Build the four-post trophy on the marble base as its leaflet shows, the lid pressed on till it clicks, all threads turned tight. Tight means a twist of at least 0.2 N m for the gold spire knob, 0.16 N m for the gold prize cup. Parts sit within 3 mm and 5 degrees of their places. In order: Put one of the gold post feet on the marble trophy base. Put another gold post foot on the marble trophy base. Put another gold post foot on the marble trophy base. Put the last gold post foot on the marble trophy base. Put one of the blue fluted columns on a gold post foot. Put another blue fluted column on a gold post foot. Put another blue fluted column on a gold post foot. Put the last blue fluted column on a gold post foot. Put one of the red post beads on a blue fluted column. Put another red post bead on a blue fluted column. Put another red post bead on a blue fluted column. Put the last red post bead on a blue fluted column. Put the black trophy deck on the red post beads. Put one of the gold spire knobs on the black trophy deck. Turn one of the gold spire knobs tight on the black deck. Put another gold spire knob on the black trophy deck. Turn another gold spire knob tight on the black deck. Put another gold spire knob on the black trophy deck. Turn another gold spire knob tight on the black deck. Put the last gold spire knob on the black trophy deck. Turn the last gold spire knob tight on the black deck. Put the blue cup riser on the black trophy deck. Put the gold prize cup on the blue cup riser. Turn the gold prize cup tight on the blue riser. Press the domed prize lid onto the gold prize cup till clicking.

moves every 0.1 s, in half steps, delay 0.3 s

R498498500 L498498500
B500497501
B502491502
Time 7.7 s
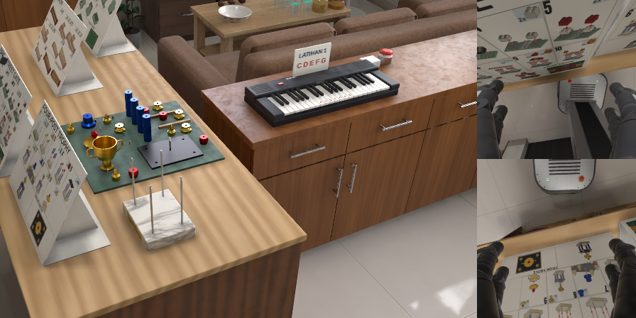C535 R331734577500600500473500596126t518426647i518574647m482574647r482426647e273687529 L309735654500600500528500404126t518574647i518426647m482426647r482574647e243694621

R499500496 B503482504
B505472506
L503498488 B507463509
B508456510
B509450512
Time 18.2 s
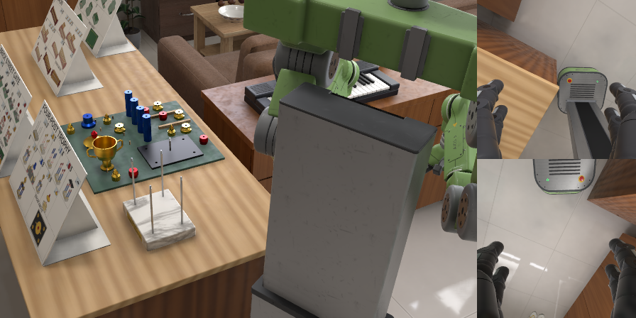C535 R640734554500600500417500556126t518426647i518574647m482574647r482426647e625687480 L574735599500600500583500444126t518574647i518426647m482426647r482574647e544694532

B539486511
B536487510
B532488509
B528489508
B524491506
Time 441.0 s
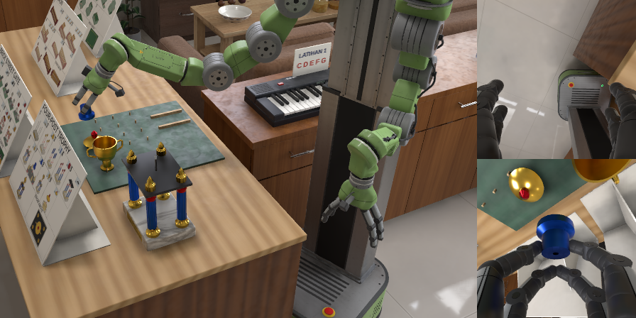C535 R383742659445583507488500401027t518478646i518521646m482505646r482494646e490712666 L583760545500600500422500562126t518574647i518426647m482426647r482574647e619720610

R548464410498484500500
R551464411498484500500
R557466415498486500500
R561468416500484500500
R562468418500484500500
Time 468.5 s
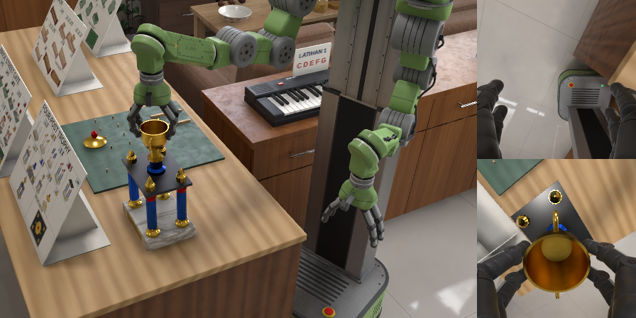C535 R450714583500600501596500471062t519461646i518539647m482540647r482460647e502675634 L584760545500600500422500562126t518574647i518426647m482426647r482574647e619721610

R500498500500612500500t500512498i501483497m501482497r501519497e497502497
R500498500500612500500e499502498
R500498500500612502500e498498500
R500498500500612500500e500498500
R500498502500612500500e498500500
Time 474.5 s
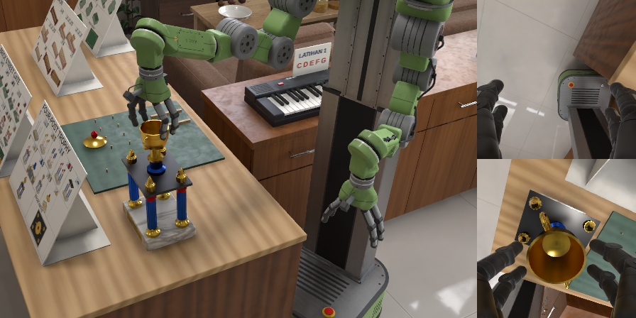C535 R450711583500600500413500549082t518451646i518549646m482549647r482451647e503669635 L584760545500600500422500562126t518574647i518426647m482426647r482574647e619722610

Rt500507500i500495500m500495500r500505500
Rt500503500
Rt500499500i500496500m500496500r500505500
Rt500504500i500494500m500493500r500506500
Rt500511499i500487498m500486498r500514498
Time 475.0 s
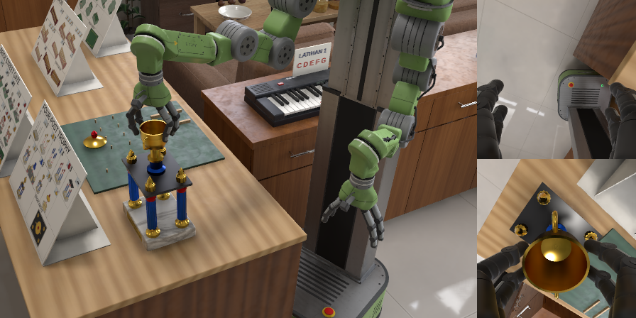C535 R450714583500600500407500535067t518458646i518540647m482541647r482458647e503670635 L584760545500600500422500562126t518574647i518426647m482426647r482574647e619722610

Rt500517497i500480496m500479496r500522496
hold
Rt500514498i500481497
hold
Ri500482497r500520497
hold
R502496500500516500500
R502496500500560500500
R501496502500596502500
R501496502500608502500
R502498500500610500500e495510495
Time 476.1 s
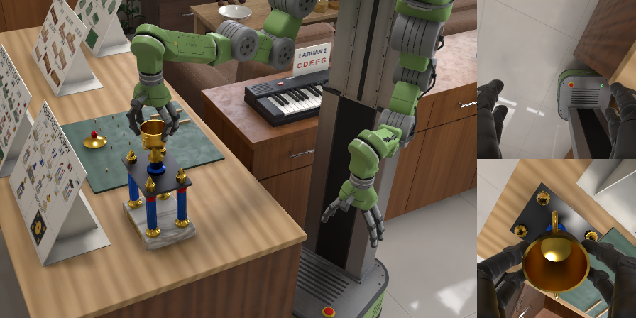C535 R450714583501600500411501546062t519461646i518538646m482540646r482459646e503672635 L584760545500600500422500562126t518574647i518426647m482426647r482574647e619722610

R502496500500610500500
R502496500500610500500t500512498i500483497m500481497r500518497e499502498
R502498500500610500500e500494498
R502498500500608500500m500482497
R502496500500608500500t500511498r500517497e499502498
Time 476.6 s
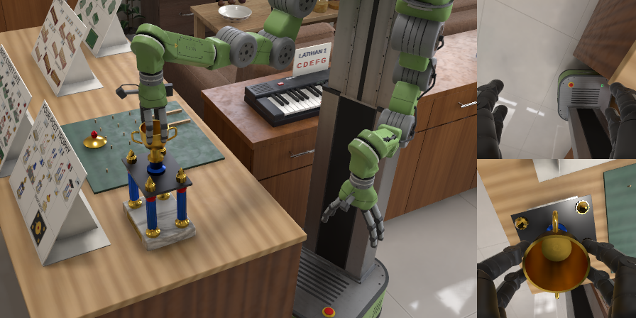C535 R450714583500600500493500600062t519461646i518539646m482540646r482460646e502675635 L584760546500600500422500562126t518574647i518426647m482426647r482574647e619722610

R502496500500610500500r500517498e500496498
R502498500500610500500e499496498
R502496500500608500500e499498498
R502496500500608500500t499510499i500484498m500483498r500516498e499498498
R502498499500610500500e499498498
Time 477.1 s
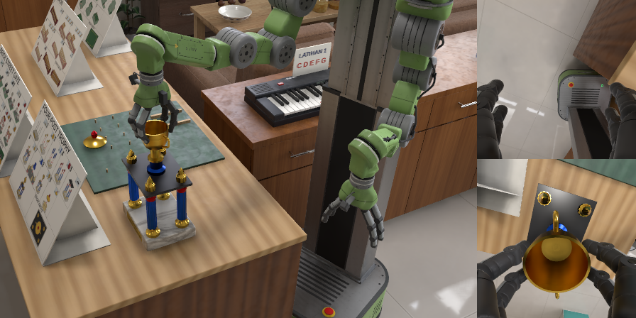C535 R450714583500600500583500555062t519461646i518539646m482540646r482460646e502675635 L583760545500600500422500562126t518574647i518426647m482426647r482574647e619721610

R502498499500610500500m501482498e499496498
R500496498500608500500t500512498i501482497m501481497r501517497e497498497
R500498498500608500500e497498497
R500498500500610500500i501481497m501480497r501518497e499498498
R500498500500610500500e499500498
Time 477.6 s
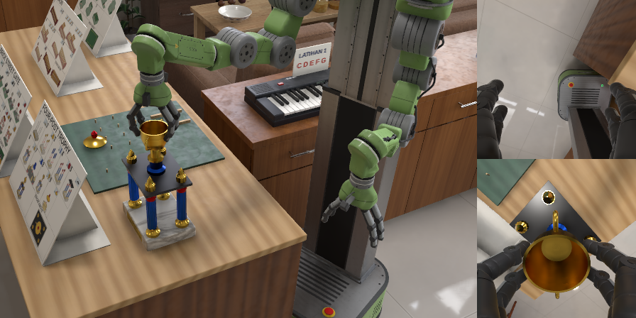C535 R450714583500600500590500456062t519461646i518539646m482540647r482460647e502675634 L584760546500600500422500562126t518574647i518426647m482426647r482574647e619721610

R500498500500610500500e498498500
R500496500500610500500t499512498i501483497m501482497r501518497e498498500
R500498500500610500500e498500500
R500498502500608500500e498498500
R500496502500608500500t499514498i501482497m501481497r501520497e500498500
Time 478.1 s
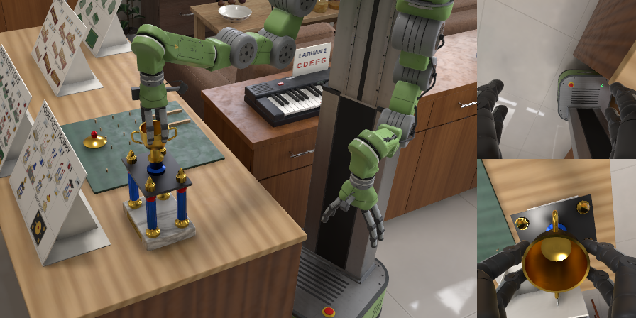C535 R450714583500600500506500400062t519461646i518538646m482539647r482460646e502675634 L584760545500600500422500562126t518574647i518426647m482426647r482574647e619721610

R500498502500610500500e498500500
R501498502500610500500i501482497m501480497r501520497e498504500
R501496502500610500500i501482497m501480497r501520497
R501496502500608500500i501482497m501480497r501520497
R501498502500608502500i501482497m501481497r501520497
